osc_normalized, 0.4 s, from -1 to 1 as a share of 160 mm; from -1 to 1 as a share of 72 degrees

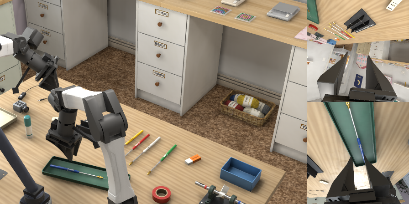R 218 11 869, -5 19 -98, -99 -13 3, 30. L 383 199 991, 38 -66 -64, 82 56 -10, 50. Camera -815 -812 1978, 74 37 -56, 47 -88 3

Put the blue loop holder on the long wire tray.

[0.241, -0.020, 0.374, 0.038, 0.005, -0.137, 0.22, 0.000, 0.000, 0.000, 0.000, 0.000, 0.000, -0.33]
